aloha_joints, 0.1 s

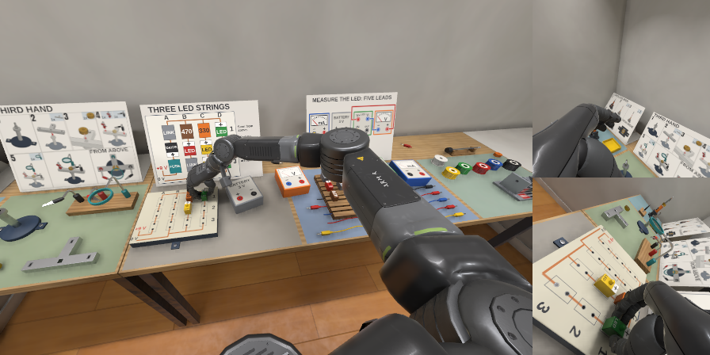R joints 88 25 -100 69 108 -41 -44, 598 -45 47, 15 -2 -99, 25 97 2, 17, tips 14 30 124, 25 62 125, 7 62 125, -10 43 56, -22 42 51. L joints 62 75 -11 134 49 -95 99, 436 370 440, 77 -22 -60, -50 -79 -35, 96, tips 15 12 123, 21 -106 124, 4 -106 125, -13 -107 122, -28 -104 102. Torso joints 265. Base. Head -25 40. Camera 101 -35 560, 65 -33 -69, -43 -90 3
[1.081, 1.302, -0.188, 2.340, 0.849, -1.655, 1.732, 1.00, 0.015, 0.012, 0.123, 0.021, -0.106, 0.124, 0.004, -0.106, 0.125, -0.013, -0.107, 0.122, -0.028, -0.104, 0.102, 1.539, 0.429, -1.748, 1.207, 1.889, -0.710, -0.762, 0.18, 0.014, 0.030, 0.124, 0.025, 0.062, 0.125, 0.007, 0.062, 0.125, -0.010, 0.043, 0.056, -0.022, 0.042, 0.051, 0.265, 0.000, 0.000, 0.000, -0.444, 0.699]

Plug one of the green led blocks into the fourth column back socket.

[1.081, 1.303, -0.187, 2.342, 0.849, -1.655, 1.733, 1.00, 0.015, 0.012, 0.123, 0.021, -0.106, 0.124, 0.004, -0.106, 0.125, -0.013, -0.107, 0.122, -0.028, -0.104, 0.102, 1.588, 0.456, -1.731, 1.251, 1.886, -0.752, -0.724, 0.28, 0.015, 0.025, 0.124, 0.025, 0.068, 0.125, 0.007, 0.067, 0.125, -0.010, 0.043, 0.058, -0.021, 0.040, 0.053, 0.265, 0.000, 0.000, 0.000, -0.442, 0.697]
